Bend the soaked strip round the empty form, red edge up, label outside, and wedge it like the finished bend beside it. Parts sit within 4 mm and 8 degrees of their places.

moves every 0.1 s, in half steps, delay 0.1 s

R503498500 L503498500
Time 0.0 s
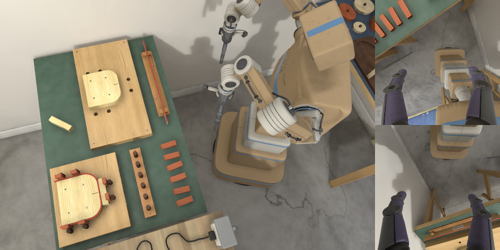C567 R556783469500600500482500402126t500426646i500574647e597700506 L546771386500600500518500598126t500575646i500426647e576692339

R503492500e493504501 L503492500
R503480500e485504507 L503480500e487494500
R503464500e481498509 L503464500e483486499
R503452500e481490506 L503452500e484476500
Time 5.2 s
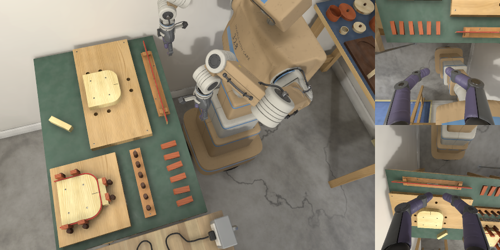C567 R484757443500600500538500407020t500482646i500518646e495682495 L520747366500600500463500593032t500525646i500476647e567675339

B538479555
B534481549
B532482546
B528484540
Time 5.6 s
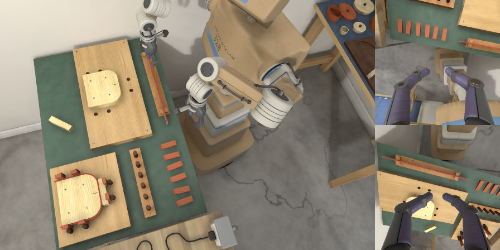C567 R469757430500600500550500413020t500482646i500518646e476681485 L516747359500600500450500587032t500525646i500476647e566675339

R503498500 B523487534
B518489526
B514492519
B509495512
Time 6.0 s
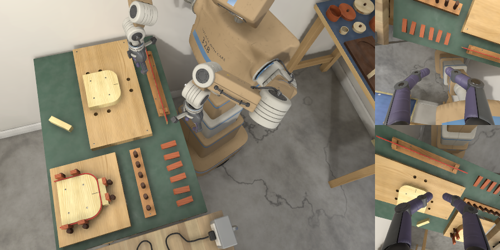C567 R460757420500600500558500419020t500482646i500518646e460681475 L513747354500600500442500582032t500525646i500476647e565675339

hold
hold
hold
R507522515500484500500e494502508
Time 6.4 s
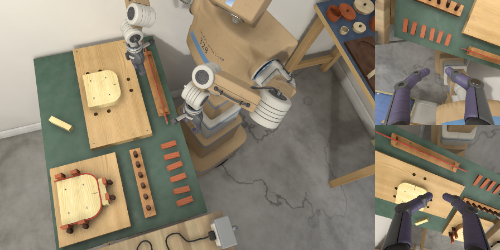C567 R459756419500600500559500419020t500482646i500518646e457681472 L513747354500600500441500581032t500525646i500476647e565675338

R512550529500466500500e490500522
R518570545500450500500e481510530
R521580555500440500500e472526529
R527590562500436500500e467538526
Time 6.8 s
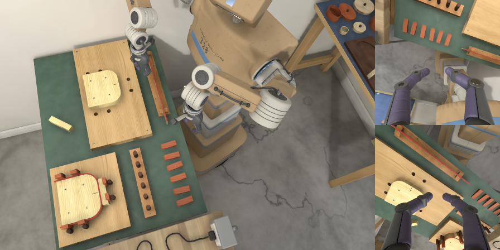C567 R462768426500600500579500439020t500482646i500518646e455682476 L513747353500600500441500581032t500525646i500476647e565675338

R528594563499434498500e464548520
R528596563499432498500e463560516
R528596563500432500500
R526592554500438500500
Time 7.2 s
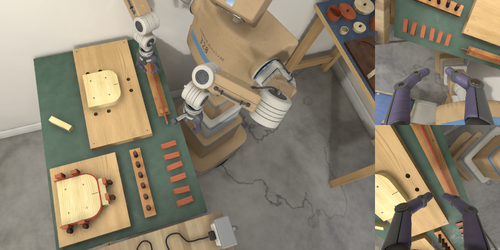C567 R468793441500600500600500492020t500482646i500518646e446696481 L513747354500600500441500581032t500525646i500476647e565675338

R521582543500448500500
R515570532500460500500
R510554521498470501500
R506540513498480501500
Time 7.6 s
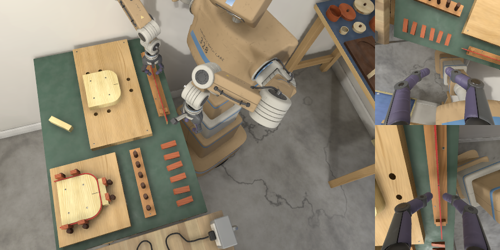C567 R471807447500600500598500521020t500482646i500518646e443705481 L513747354500600500441500581032t500525646i500476647e565675338

R505524506500488500500
R503510503
hold
hold
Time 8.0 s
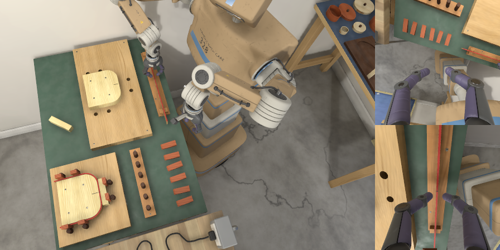C567 R472812448500600500596500529020t500482646i500518646e442711480 L513747354500600500441500581032t500525646i500476647e565675338

hold
hold
hold
R500498497
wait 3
R503522500
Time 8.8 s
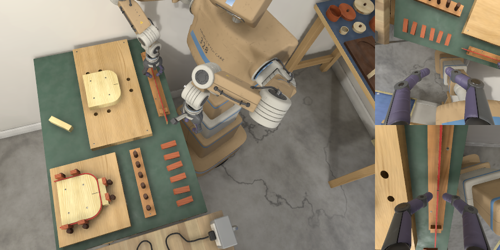C567 R471812448500600500596500529020t500482646i500518646e442711480 L513747354500600500441500581032t500525646i500476647e565675339

R503546497
R503546500
R501532502
R501514502
